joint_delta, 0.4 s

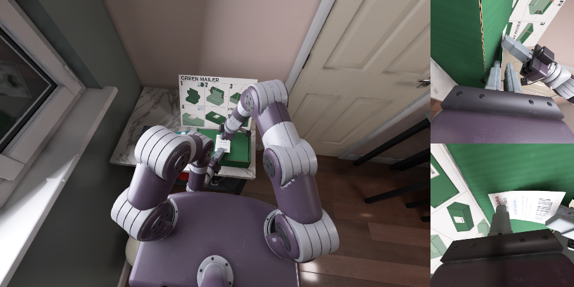R joints -21 62 2 93 -128 -13 59, 505 23 880, 17 26 -95, -98 0 -17, 0. L joints -26 49 82 67 2 -99 -86, 411 25 887, 90 -41 -15, 17 0 99, 13. Torso joints 791. Base. Camera 8 8 1651, 50 6 -86, 12 -99 0

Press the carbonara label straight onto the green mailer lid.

R500497493505484498517501 L614445532563355482450506 B500500500
